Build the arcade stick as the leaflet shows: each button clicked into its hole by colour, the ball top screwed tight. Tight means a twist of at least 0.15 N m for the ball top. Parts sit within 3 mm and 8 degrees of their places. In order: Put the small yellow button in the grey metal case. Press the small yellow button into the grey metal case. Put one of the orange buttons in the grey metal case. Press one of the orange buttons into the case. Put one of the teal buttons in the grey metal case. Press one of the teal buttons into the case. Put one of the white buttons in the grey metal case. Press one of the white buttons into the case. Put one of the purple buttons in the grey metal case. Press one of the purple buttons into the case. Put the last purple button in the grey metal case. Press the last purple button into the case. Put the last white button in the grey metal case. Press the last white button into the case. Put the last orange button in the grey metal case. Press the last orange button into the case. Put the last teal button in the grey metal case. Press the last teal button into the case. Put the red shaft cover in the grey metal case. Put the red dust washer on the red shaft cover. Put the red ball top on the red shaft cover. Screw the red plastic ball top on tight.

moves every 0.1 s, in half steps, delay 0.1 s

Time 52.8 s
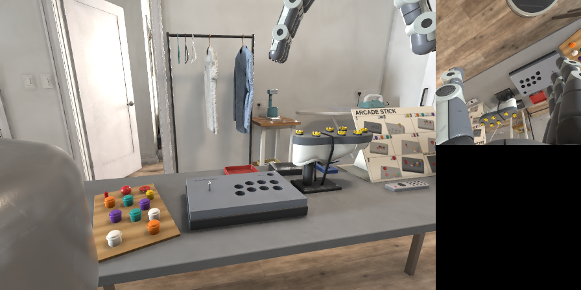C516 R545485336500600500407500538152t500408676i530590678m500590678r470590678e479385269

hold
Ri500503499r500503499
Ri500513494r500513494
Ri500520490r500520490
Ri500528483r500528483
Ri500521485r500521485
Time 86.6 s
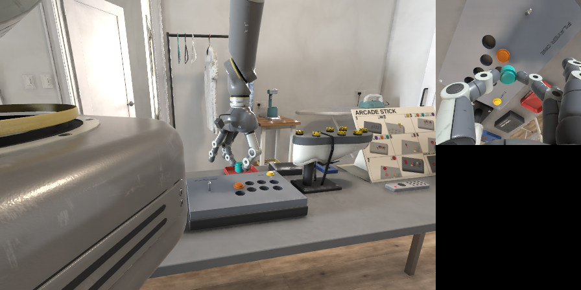C516 R518560415500600500432500573028t500473675i530599675m500524677r470595676e512424342

R523520500
R508506500
hold
hold
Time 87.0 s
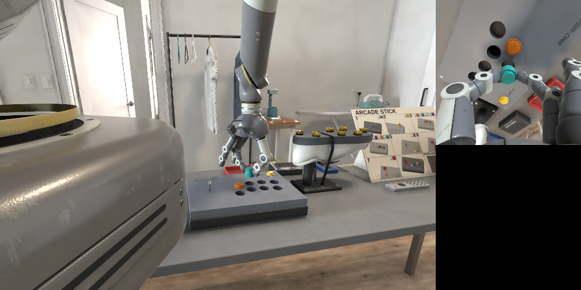C516 R524564415500600500432500573028t500473675i530599675m500524677r470595676e515428342

R498518501
R498534501
R498534501
R500522500502500499500
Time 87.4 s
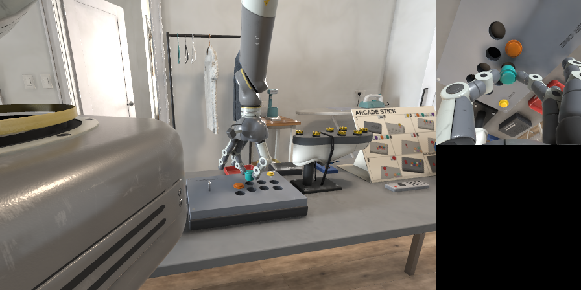C516 R524568415500600500432500573028t500473675i530599675m500524677r470595676e515430344

R500516500
R500514500t500508497m500488496
Rt500503499m500496499
Rt500499500m500501500
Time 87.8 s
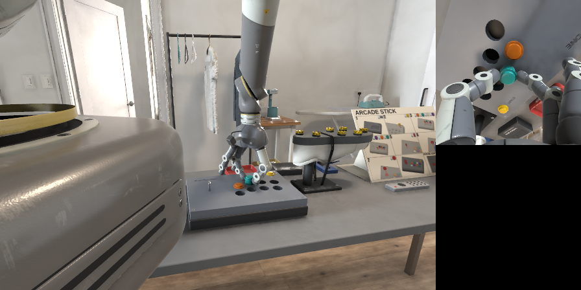C516 R524572415500600500432500573028t500473675i530599675m500524678r470595676e516433345

Rt500498500m500502500
Rt500496500m500503500
hold
Ri500502499m500503500r500502499
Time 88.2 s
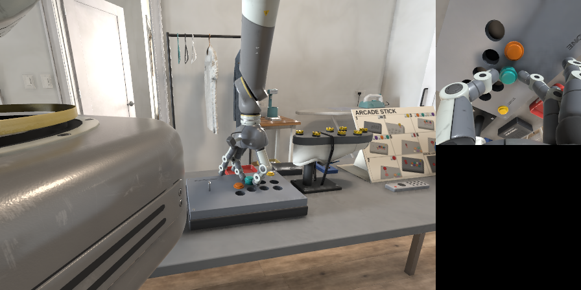C516 R524572415500600501432500573033t500471675i530599675m500527678r470595676e516433345

Ri500513492r500515492
R498498501t500499500i500519488m500502500r500517491
R495490505503500503500i500518488r500516490
R489480511506500507500i500511491m500501500r500515489
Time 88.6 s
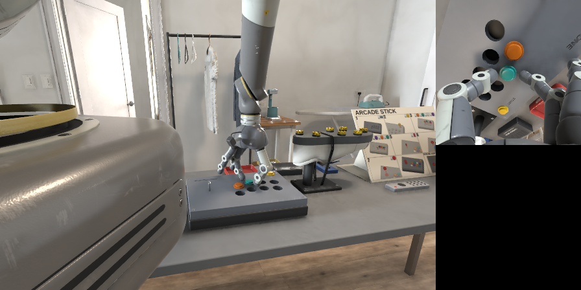C516 R524572415500600501432500573038t500468675i530610669m500529678r470606670e516433345

R481480522508500508500i500507494r500513490
R473488530511500509500
R480508524508500508500i500506494r500505496
R494522508
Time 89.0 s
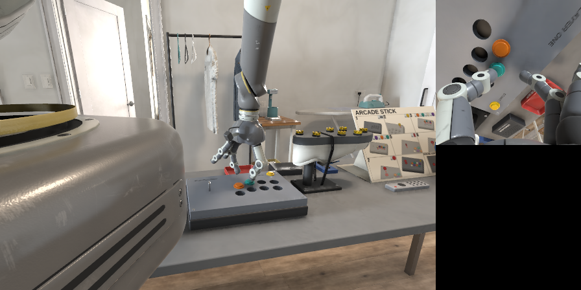C516 R521568419496600506432493573039t500468675i530619662m500530678r470621660e517432343

R500520500t500499501i500505496
Ri500503497
R498518501
Rt500497502i500505496
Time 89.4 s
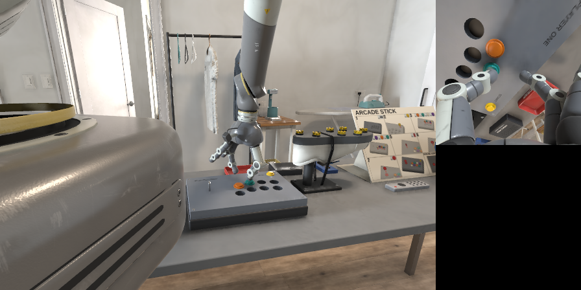C516 R519569421494600508433490573038t500469674i530621661m500530678r470624657e518433344

R498514501i500503497
R498496501498500499500t500496503
R496476499493500496500i500505496m500501500
R481458491492500492500t500498501i500505496
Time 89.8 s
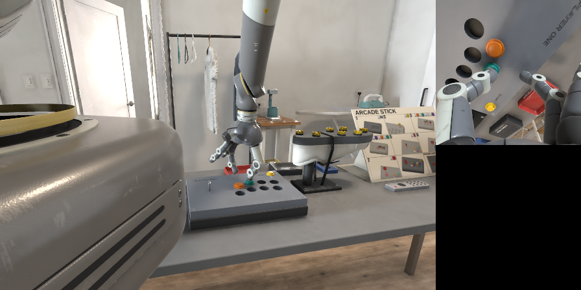C516 R519569421495600506432492573040t500467676i530619662m500530678r470624657e516433345

R463454477492500492500t500501499
R438466465495498495500i500503497
R424478457498496499500
R411486450500494500500
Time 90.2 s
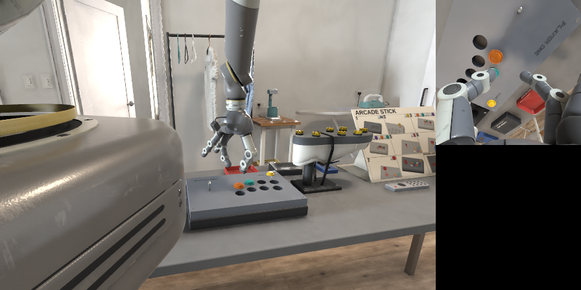C516 R511561416500600501432499573042t500466676i530624658m500531678r470624657e508424344

R405492450500494500500
R404496454498494501500
R406500460498494501500
R409506451498494501500e462478496
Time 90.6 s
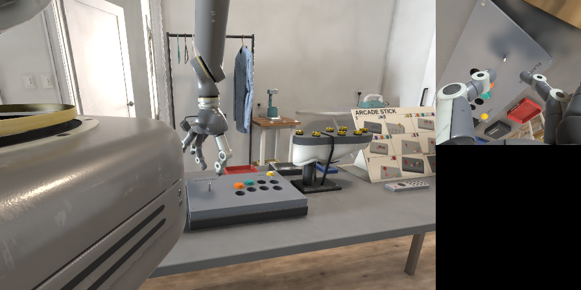C516 R491559406500600501429499570041t500467676i530624657m500531678r470624657e499414341

R414510437498494501500e463478494
R418512429500494500500
R420512429500494500500
R419514431498494501500
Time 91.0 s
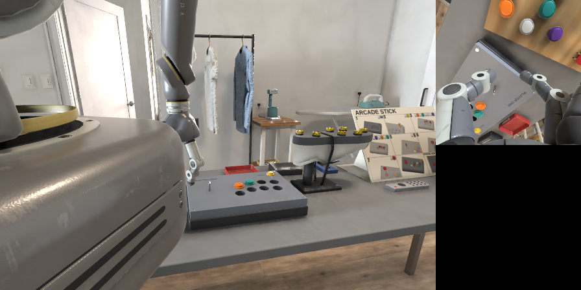C516 R474560395500600500426500567041t500467676i530624657m500531678r470624657e489409340

R420516431498494501500
R420518429501494502500
R420518431501494502500
R423522434500494500500
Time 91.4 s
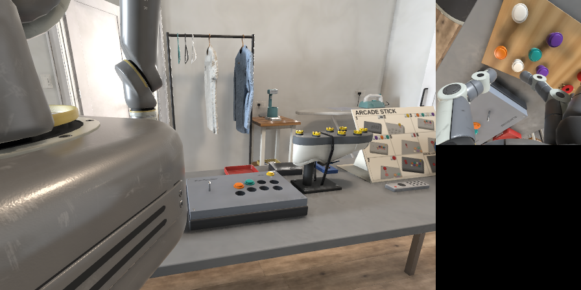C516 R454564377500600501423500564041t500467676i530624657m500531678r470624657e475406340

R431526440498494501500
R443532452498496501500
R459536464
R478524479
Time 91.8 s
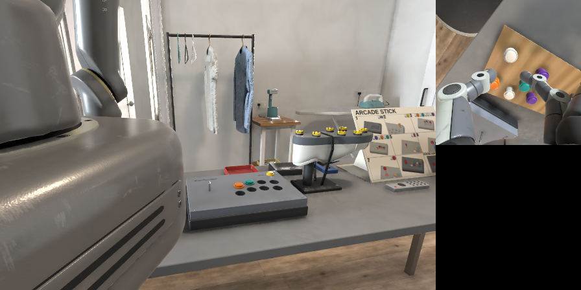C516 R438570364500600500420500561041t500467676i530624657m500531678r470624657e458406342

hold
hold
hold
R501524502
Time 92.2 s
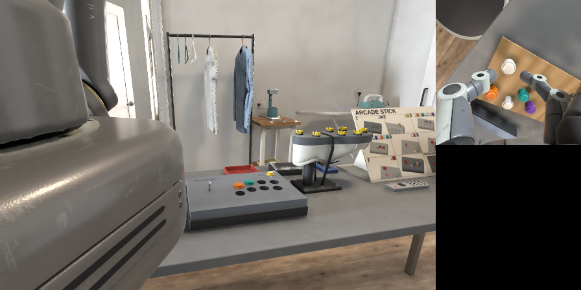C516 R436573362500600500420500561041t500467676i530624657m500531678r470624657e453408344

R499544504
R499544504
R501532502
R502518499
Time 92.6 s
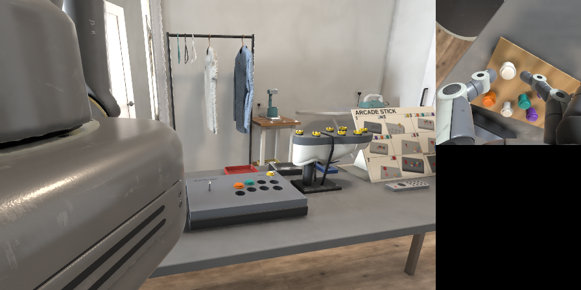C516 R435580362500600500420500560041t500467676i530624657m500531678r470624657e447414348

R500508500
hold
hold
hold
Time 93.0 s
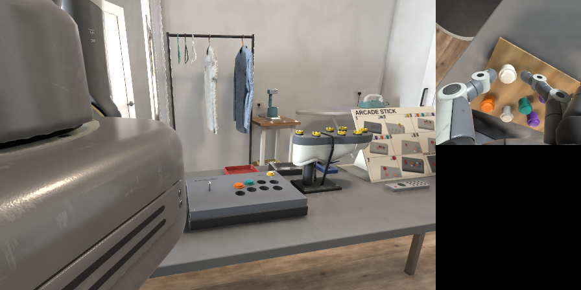C516 R436583362500600500420500561041t500467676i530624657m500531678r470624657e445416350

Rt500505500m500495500
hold
Rt500505500m500495500
Rt500505500m500495500
Rt500504499i500499501m500495499r500499501
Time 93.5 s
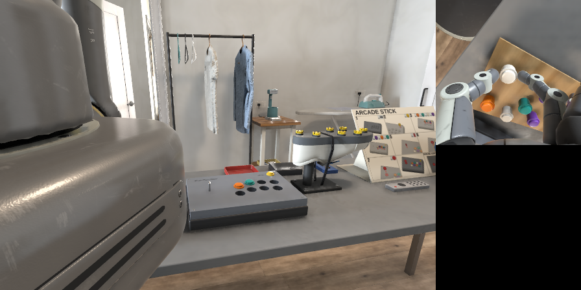C516 R435583362500600500420500561032t500471676i530624657m500526678r470624657e444416350

Rt500507497i500493506m500488496r500494505
Rt500511496m500482493r500493506
Ri500492506m500483494r500492506
R500494500t500511497i500492506r500492506
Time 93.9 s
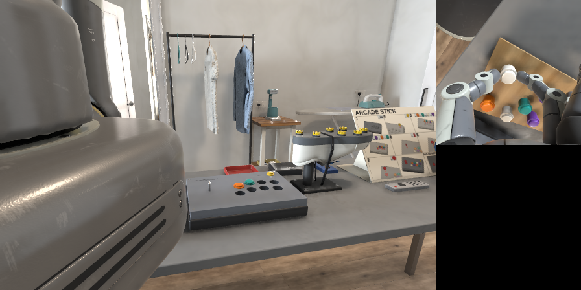C516 R435583362500600500420500561028t500473675i530619662m500524677r470619662e444416350

R502484499i500492506m500483495r500492506
R502466499i500492505r500492505
R500450500i500492505r500492505
R500454500i500492505m500483494r500492505
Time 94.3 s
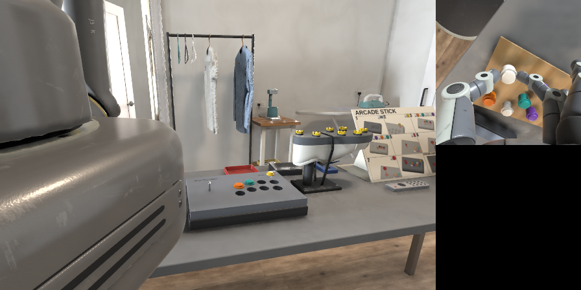C516 R436577362500600500420500560028t500474675i530609669m500524678r470609669e448413347

R501478498i500492505r500492505
R500496500i500492504r500492504
hold
Ri500496502r500496502
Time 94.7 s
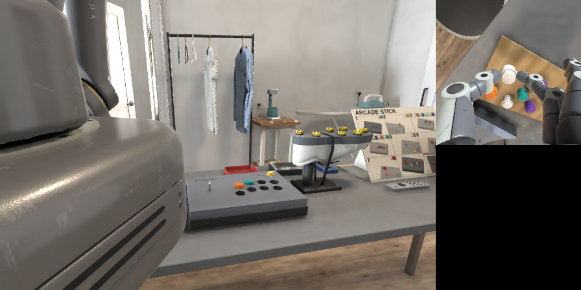C516 R436573362500600500420500560028t500474675i530599674m500524678r470599674e453408344

R510490506i500496501r500496501
R528474519
R551466535
R567468548
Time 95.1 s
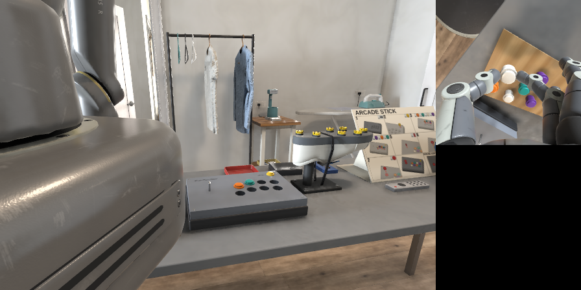C516 R440569365500600500420500560028t500474675i530594676m500524678r470594676e458407343

R578474555500502500500
R583476560
R588478561
R588480561500502500500
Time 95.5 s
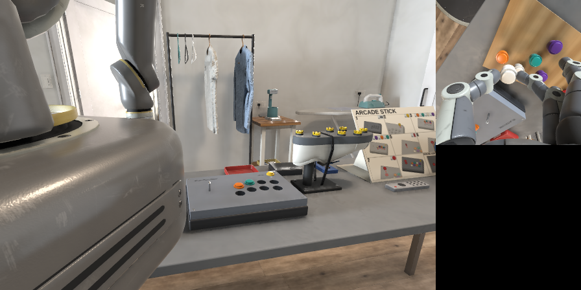C516 R457563378500600500421500561028t500474675i530594676m500524678r470594676e477405340

R588480561
R588480561500502500500
R588480556
R593478551
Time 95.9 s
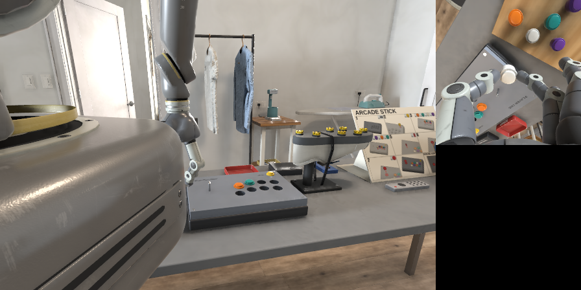C516 R476559391500600500422500562028t500474675i530594676m500524678r470594676e491408337

R595480544e553516487
R598490533500502500500e553518489
R602498532e548524495
R600502539e546530500
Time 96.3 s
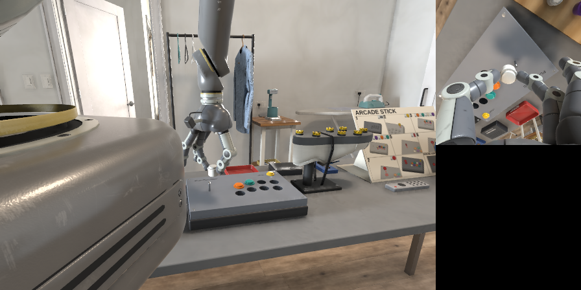C516 R495555399499600500422500562028t500474675i530594676m500524678r470594676e503411335

R599504543501502498500e543536507
R598506545
R593512545
R585518543500502500500
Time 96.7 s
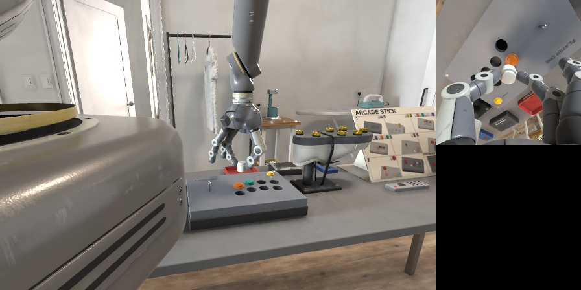C516 R520556410500600500423500563028t500474675i530594676m500524678r470594676e513420336

R570526536
R551534527
R529530515
R510514506
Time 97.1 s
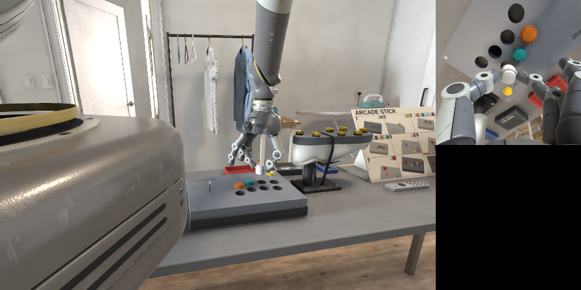C516 R534563417499600499423500564028t500474675i530594676m500524678r470594676e520431341

hold
hold
R500500500
R500510500
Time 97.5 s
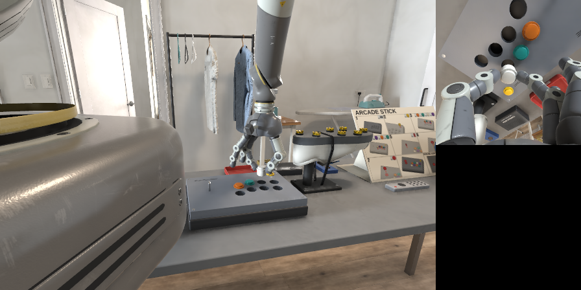C516 R534564417499600500423500564028t500474675i530594676m500524678r470594676e520433341

R500528500501500498500
R502536499
R502528499
R500518500
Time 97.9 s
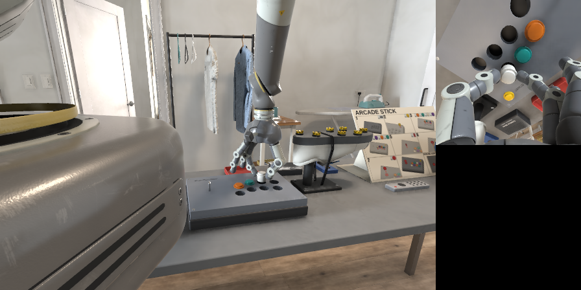C516 R535569417501600500423500564028t500474675i530594676m500524678r470594676e521435343

R498514501
R500510500t500505498m500491497
Rt500499500m500499500
R500500500t500498500m500501500
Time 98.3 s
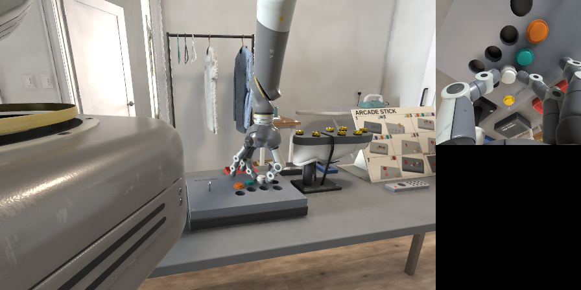C516 R535572417501600500423500564028t500473675i530594676m500525678r470594676e521437344

R500500500t500498500m500503500
Rt500497500m500504500
Rt500497500i500502499m500504500r500502499
Rt500497500i500504498r500504498
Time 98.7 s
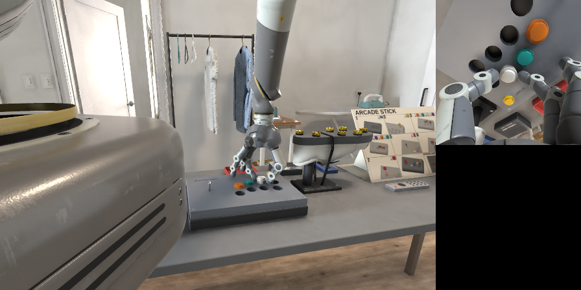C516 R535572417501600501423500564034t500470675i530594676m500528678r470594676e521437344

Rt500499500m500503500
R497494503501500502500
R491484507504500505500i500501500r500501500
R481480516507500509500i500510495r500510495
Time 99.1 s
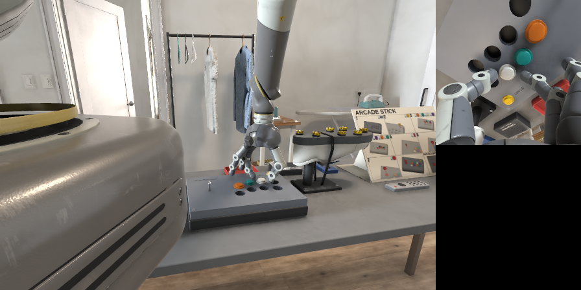C516 R534571418499600501423499564039t500468676i530598674m500531678r470598674e521437344

R469482523510500512500t500499500i500518490m500499500r500518490
R471498523509500510500i500519488r500519488
R484518511i500516489r500516489
R497524503i500510492r500510492
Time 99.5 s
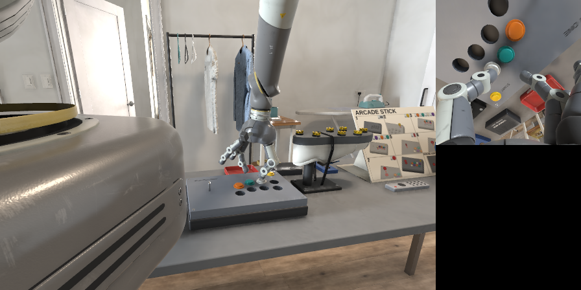C516 R529569422493600507423490564039t500468675i530616664m500530678r470616664e523437342

hold
R496520501501500504500
Rt500498502
hold
